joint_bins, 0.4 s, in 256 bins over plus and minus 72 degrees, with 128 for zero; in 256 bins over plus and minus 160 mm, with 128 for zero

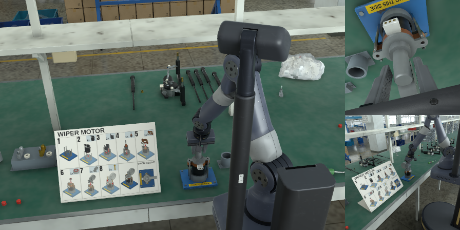R joints -30 31 112 -27 22 54, 433 174 156, 34 0 -94, 0 100 0, 36. Torso joints 571. Base. Camera -940 446 1200, 84 -10 -53, -13 -99 -2

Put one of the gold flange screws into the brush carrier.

128 120 126 137 137 118 83 128 128 128 128
